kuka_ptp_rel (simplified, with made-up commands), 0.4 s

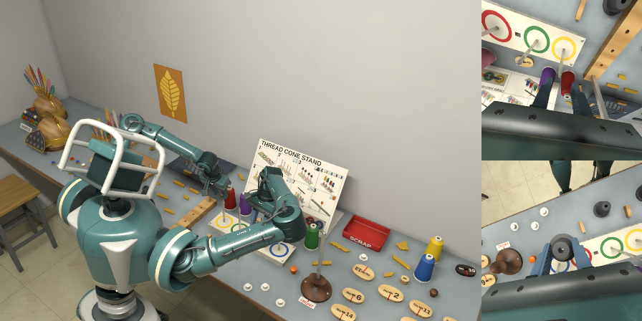R joints 114 44 -118 96 -58 91 -129, 415 -229 179, -35 4 -93, 12 99 0, 36. L joints 117 9 -116 95 -83 66 -93, 487 -3 181, 32 2 -95, -8 100 0, 35. Torso joints 410. Base. Camera -440 -798 1204, 65 49 -58, 59 -81 -2

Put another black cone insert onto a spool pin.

R: PTP_REL {A1 -0.27, A2 -2.48, A3 -0.37, A4 -16.49, A5 -4.31, A6 -0.85, A7 -4.83}
R: GRIP(1.2)
L: PTP_REL {A1 0.66, A2 5.32, A3 0.89, A4 4.68, A5 11.34, A6 4.55, A7 18.05}
L: GRIP(56.2)
